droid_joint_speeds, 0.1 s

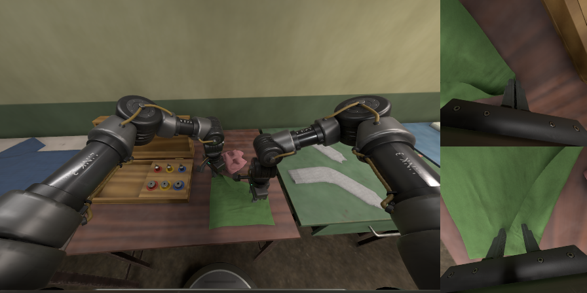R joints 92 18 -120 112 -62 -9 -96, 438 -146 18, 1 0 -100, 99 12 1, 33. L joints 91 -3 -122 72 -59 12 118, 552 28 15, -2 -1 -100, 77 64 -2, 2. Torso joints 753. Base. Head 0 45. Camera 132 0 631, 71 0 -71, 0 -100 0

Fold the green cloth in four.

[-0.01, -0.01, 0.00, -0.08, 0.01, 0.03, -0.06, 0.76, -0.01, 0.00, -0.01, -0.02, 0.00, 0.01, -0.01, 1.00, 0.000, 0.000, 0.000, 0.00, 0.00, 0.00]
